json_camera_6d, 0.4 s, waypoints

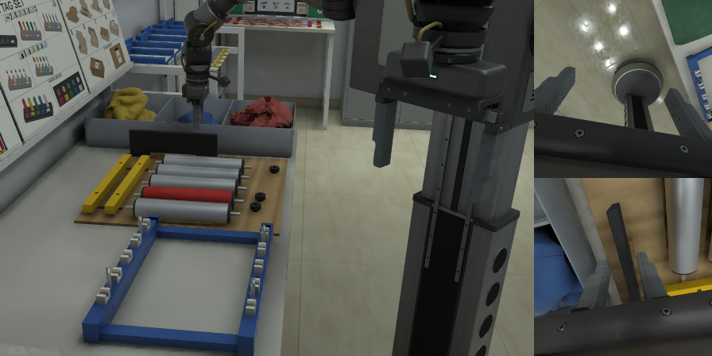R -206 -168 1812, -3 92 39, -7 39 -92, 34. L 171 -7 639, -3 92 39, -68 -31 66, 110. Base. Camera 691, 3 -92 -39
{"right": {"position": [-0.206, -0.168, 1.812], "rotation": [0.997, 0.060, -0.055, -0.074, 0.388, -0.919], "gripper": 0.034}, "left": {"position": [0.171, -0.007, 0.639], "rotation": [-0.731, 0.246, -0.637, -0.682, -0.308, 0.663], "gripper": 0.110}, "base": [0.000, 0.000, 0.000]}

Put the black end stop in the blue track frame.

{"right": {"position": [-0.273, -0.150, 1.826], "rotation": [0.997, 0.059, -0.055, -0.074, 0.389, -0.919], "gripper": 0.034}, "left": {"position": [0.170, -0.007, 0.639], "rotation": [-0.731, 0.246, -0.637, -0.682, -0.307, 0.664], "gripper": 0.110}, "base": [0.000, 0.000, 0.000]}
